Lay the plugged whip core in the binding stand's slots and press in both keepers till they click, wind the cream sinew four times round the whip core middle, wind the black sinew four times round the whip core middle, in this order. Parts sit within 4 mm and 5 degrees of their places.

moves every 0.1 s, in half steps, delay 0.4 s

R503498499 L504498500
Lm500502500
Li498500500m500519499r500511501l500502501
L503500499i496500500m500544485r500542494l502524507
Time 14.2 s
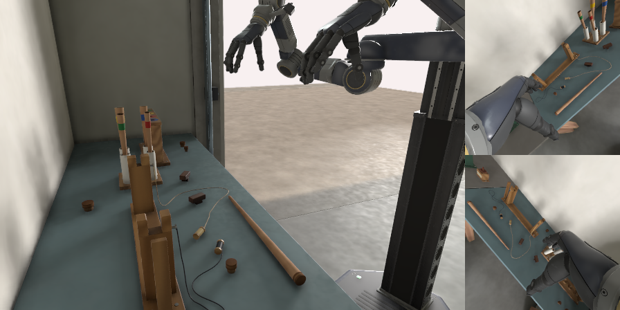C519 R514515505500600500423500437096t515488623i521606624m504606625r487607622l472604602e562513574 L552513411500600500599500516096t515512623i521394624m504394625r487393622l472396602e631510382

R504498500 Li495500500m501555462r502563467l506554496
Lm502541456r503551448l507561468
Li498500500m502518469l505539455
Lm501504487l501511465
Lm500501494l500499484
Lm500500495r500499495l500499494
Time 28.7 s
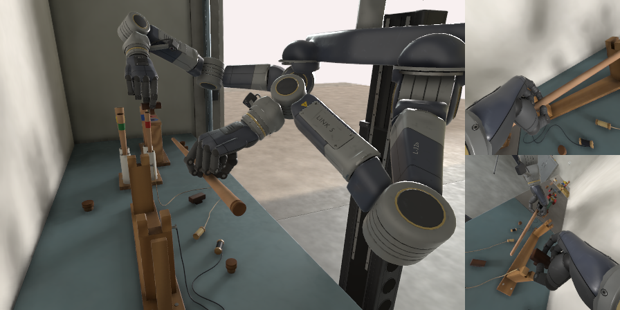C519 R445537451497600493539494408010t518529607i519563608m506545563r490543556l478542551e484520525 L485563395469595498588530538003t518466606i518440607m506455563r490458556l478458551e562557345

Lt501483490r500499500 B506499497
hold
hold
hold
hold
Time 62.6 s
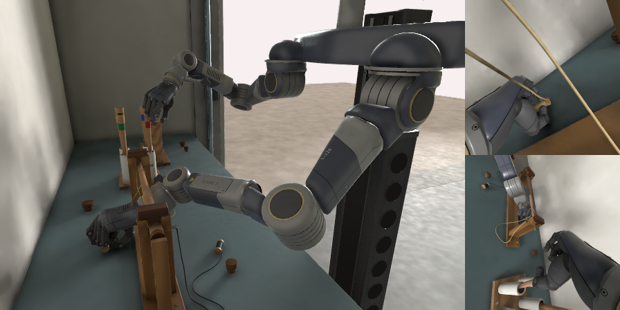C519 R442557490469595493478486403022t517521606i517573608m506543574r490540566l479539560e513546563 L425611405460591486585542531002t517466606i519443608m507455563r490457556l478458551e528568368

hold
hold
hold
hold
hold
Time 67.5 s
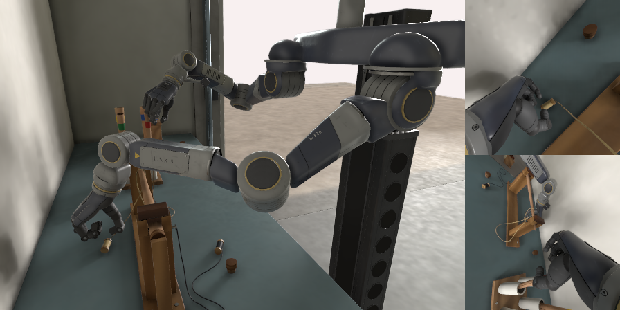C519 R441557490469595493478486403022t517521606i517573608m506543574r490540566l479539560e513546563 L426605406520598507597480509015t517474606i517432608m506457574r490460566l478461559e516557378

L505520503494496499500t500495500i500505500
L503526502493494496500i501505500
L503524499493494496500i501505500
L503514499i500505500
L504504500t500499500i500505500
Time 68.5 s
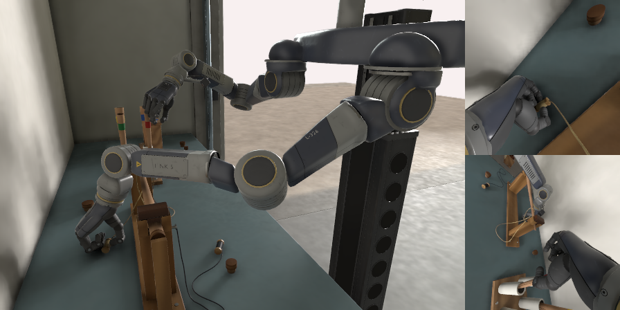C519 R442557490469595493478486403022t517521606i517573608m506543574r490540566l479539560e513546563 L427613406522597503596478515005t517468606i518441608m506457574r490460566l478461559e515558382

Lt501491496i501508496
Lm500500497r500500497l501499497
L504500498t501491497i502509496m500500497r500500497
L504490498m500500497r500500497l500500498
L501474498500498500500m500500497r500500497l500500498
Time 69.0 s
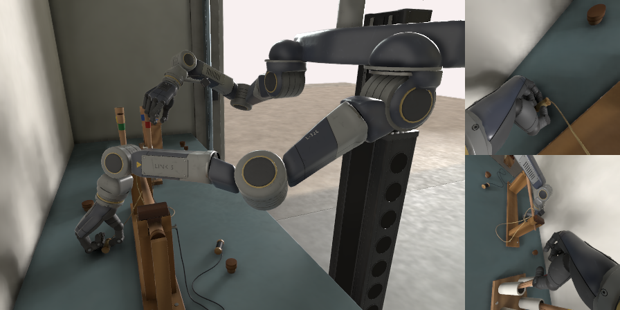C519 R442557490469595493478486403022t517521606i517573608m506543574r490540566l479539560e513546563 L427613406522598503596478515002t518466606i519443607m507457572r490460564l479461558e515558382

L497452498500498504500
L498434496500498504500i501509494m500500497r500499497l500499498e492476486
L498416496500496507500e488468481
L496400495499496509500t500492495m500500497r500499498l500499498
L498392499499496509500
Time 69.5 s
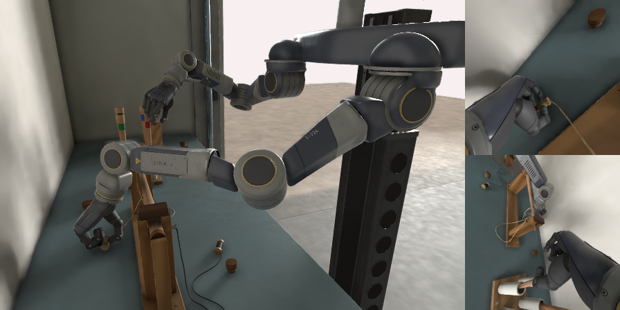C519 R441557490469595493478486403022t517521606i517573608m506543574r490540566l479539560e513546563 L426609406522598503596478516001t518466606i519443608m507457568r490460560l479460555e515557381

L501390498498496511500m500499498r499499498l500499498
L504390500497496512500
L512390503498496515500
L527396510500498516500t501492496m500499499r500498499e499472478
L545406514498500518500
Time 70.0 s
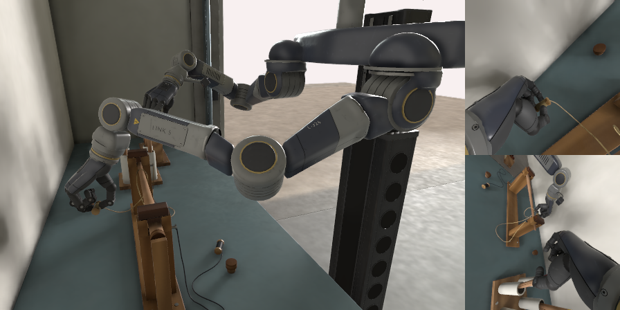C519 R442557490469595493478486403022t517521606i517573608m506543574r490540566l479539560e513546563 L425584406514599503597486519001t518466606i519443608m507456564r490459557l478459552e513550377

L570424524497504520500
L589444531498506518500
L598466534500506516500
L604484538500506516500e521530480
L607500540499506513500e522534483
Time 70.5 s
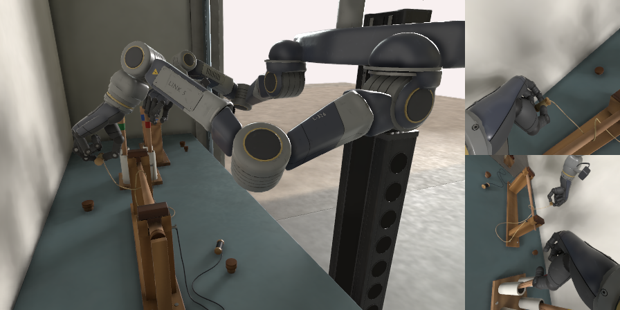C519 R441557490469595493478486403022t517521606i517573608m506543574r490540566l479539560e513546563 L431556408498600501598502521002t518466606i519443608m507455562r490457556l478458551e513543371

L605512539499506513500e521540492
L600532536499504513500e525544494
L594550534499502513500
L578572526497498512500
L560590518497494512500
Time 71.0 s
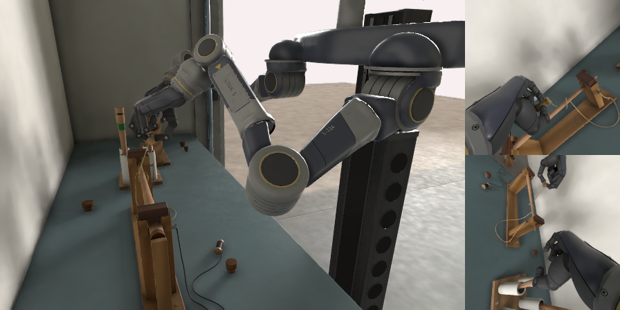C519 R442557490469595493478486403022t517521606i517573608m506543574r490540566l479539560e513546563 L458550418481598500597519515002t518466606i519443608m507455562r490457556l478458551e519550365

L539600510495490511500e553560495
L521604504496488510500e552550492
L505606499495488509500e551544494
L490606494495488509500e545536495
L467596485495488511500e534522495
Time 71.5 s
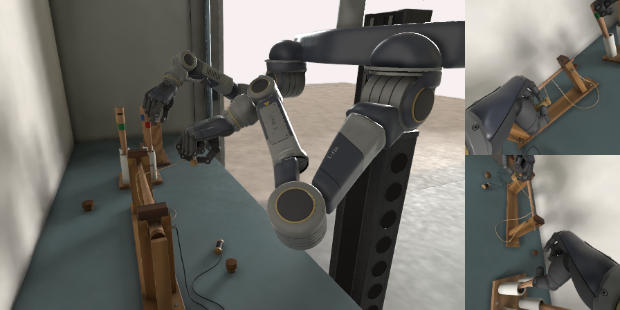C519 R442557490469595493478486403022t517521606i517573608m506543574r490540566l479539560e513546563 L478568425468595498593532517002t518466606i519443608m507455562r490457556l478458551e529566364

L445582475494488513500e518512497
L426556468494492513500e501498498
L413532463495494511500e488488497
L403514459497496512500e478482498
L402506461497498512500t501491496i502510495e471478501
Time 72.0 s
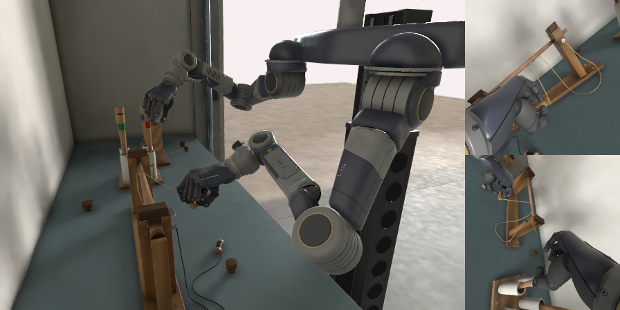C519 R442557490469595493478486403022t517521606i517573608m506543574r490540566l479539560e513546563 L473596423459591489587542526002t518466606i519443608m507455562r490457556l478458551e541576362

L401500463496498510500e468476506
L401500463496498510500e466476510
L410502466e467476512
L424504470e471478513
L445512478505500496500e476482513
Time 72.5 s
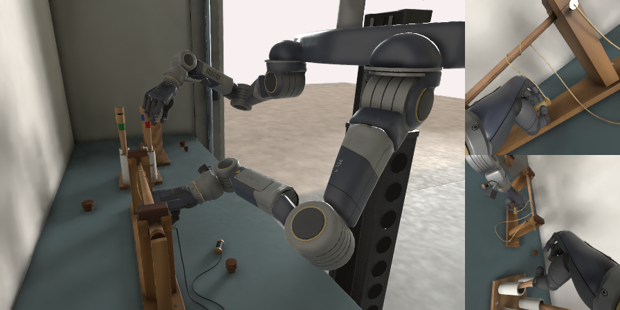C519 R441557490469595493478486403022t517521606i517573608m506543574r490540566l479539560e513546563 L447604413451585483581552527002t518466606i519443608m507455562r490457556l478458551e538574362

L464520485507500488500
L479522492508500484500
L490520496506500483500
L498510499505500489500
hold
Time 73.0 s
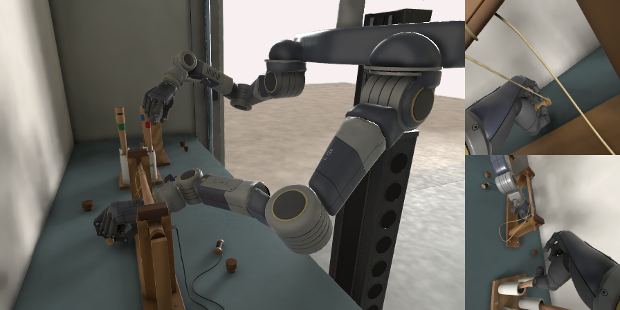C519 R441557490469595494478486403022t517521606i517573608m506543574r490540566l479539560e513546563 L427607405451585483581552528002t518466606i520443609m507455562r490457556l478458551e530568365

L503502499
hold
hold
hold
hold
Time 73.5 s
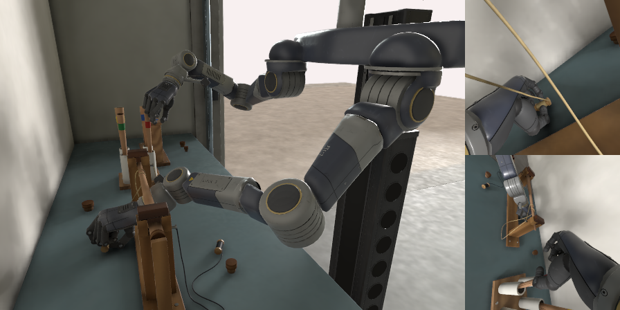C519 R442557490469595493478486403022t517521606i517573608m506543574r490540566l479539560e513546563 L425611405460591486586542530002t518466606i520443609m507455562r490457556l478458551e527566367

hold
hold
hold
L503498499499500502500t500495498i500506497
L503496499498500503500t501500500i500501500
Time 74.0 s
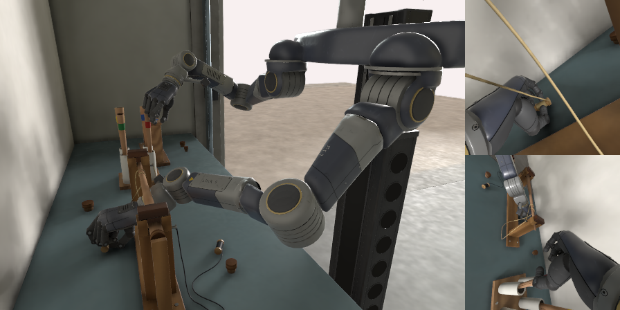C519 R442557490469595493478486403022t517521606i517573608m506543574r490540566l479539560e513546563 L425611405460591486586542530002t518466606i520443609m507455562r490457556l478458551e527566367

L503490499498500508500t500502500i500499500
L503484499497500512500t500503500i500497500
L504480500495498516500t500504501i500496499
L507476500494498517500t499507500i499491499m500501503r500501502l500501501
L520472503493498519500i498491499m500501506r500504503l501503503e509506494
L537468509494498517500i498494499m500500507r500501505l500501504e513508489
L566474519498498508500t500501500m500500506r500501504l500501503e523516486
